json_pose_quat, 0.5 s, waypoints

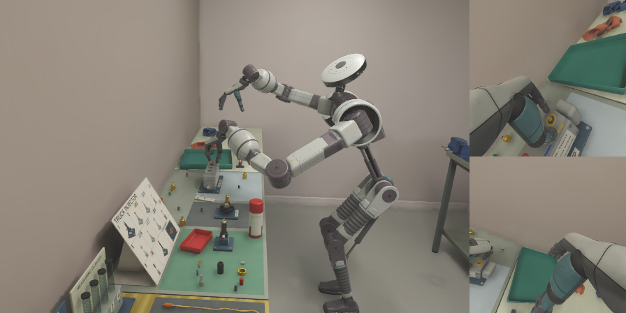R 744 -250 407, 0 0 -100, 97 -23 0, 119, tips 21 -14 152, 30 130 154, 6 130 155. L 839 -28 136, 2 -1 -100, -87 50 -3, 23, tips 21 -26 153, 23 -84 154, 9 -54 88. Base. Camera 589 2071 834, 5 -95 -31, -100 -6 2
{"right": {"position": [0.744, -0.250, 0.407], "rotation": [0.002, 0.785, 0.619, -0.001], "gripper": 0.119, "thumb": [0.021, -0.014, 0.152], "index": [0.030, 0.130, 0.154], "middle": [0.006, 0.130, 0.155]}, "left": {"position": [0.839, -0.028, 0.136], "rotation": [0.008, -0.500, 0.866, -0.011], "gripper": 0.023, "thumb": [0.021, -0.026, 0.153], "index": [0.023, -0.084, 0.154], "middle": [0.009, -0.054, 0.088]}, "base": [0.000, 0.000, 0.000]}

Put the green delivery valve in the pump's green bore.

{"left": {"position": [0.858, -0.005, 0.175], "rotation": [0.009, -0.528, 0.849, -0.011], "gripper": 0.017, "thumb": [0.021, -0.031, 0.153], "middle": [0.009, -0.054, 0.091]}}
